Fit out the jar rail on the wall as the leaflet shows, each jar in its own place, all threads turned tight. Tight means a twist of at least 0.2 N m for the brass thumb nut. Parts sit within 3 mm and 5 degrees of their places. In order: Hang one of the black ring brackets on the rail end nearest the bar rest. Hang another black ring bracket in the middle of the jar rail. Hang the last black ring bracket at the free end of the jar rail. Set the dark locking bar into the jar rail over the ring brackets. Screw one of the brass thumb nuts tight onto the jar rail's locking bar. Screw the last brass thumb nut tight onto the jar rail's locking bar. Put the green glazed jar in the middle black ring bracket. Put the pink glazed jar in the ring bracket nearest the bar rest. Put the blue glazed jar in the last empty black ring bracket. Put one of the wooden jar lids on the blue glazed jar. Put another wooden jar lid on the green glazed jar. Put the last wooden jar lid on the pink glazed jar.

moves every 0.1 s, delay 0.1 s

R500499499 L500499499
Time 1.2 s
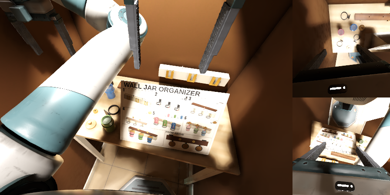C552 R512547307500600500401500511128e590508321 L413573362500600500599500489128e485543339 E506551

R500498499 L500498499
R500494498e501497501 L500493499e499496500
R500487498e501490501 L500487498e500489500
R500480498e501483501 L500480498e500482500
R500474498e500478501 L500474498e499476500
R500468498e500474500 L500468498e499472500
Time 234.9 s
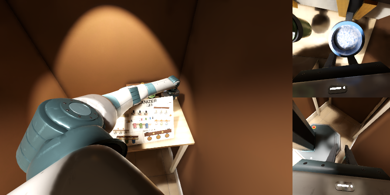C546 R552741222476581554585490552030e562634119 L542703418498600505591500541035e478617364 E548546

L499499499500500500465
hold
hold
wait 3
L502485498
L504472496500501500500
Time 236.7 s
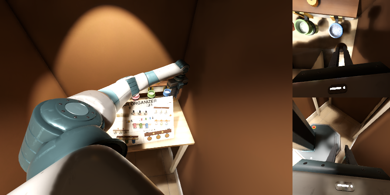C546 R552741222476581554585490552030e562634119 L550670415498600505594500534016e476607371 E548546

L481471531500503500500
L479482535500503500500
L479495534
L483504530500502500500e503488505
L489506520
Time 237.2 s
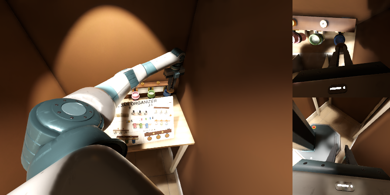C546 R552741221476581554585490552030e562634119 L544660427499600504595500530016e475599375 E548546

L494503510501501500500
hold
L498499500
hold
hold
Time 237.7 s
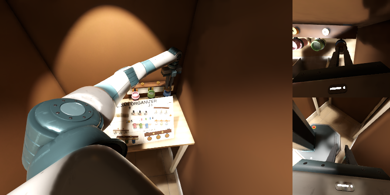C546 R552741221476581554585490552030e562634119 L541662432499600505596500529016e475598376 E548546

L499503499
L499506499
L499508499
L499509499
L500509499
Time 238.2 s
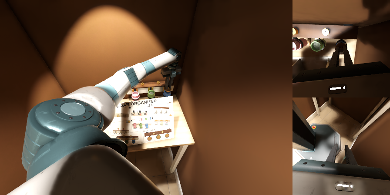C546 R552741221476581554585490552030e562634119 L541664432499600505596500529016e475598376 E548546

L500509499
L500509500
L499508500
hold
hold
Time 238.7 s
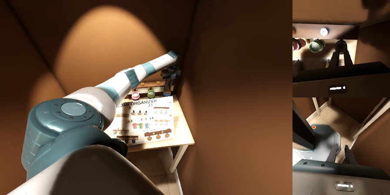C546 R552742222476581554585490552030e562634119 L541668433499600505596500529016e476600375 E548546

L499501500
hold
hold
L499501500500500500514
hold
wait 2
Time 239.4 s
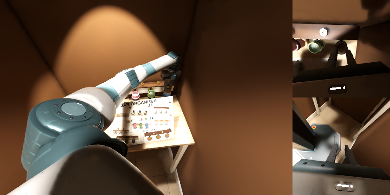C546 R552742222476581554585490552030e562634119 L541669433499600505596500529030e476600375 E548546

hold
hold
hold
hold
L500493499
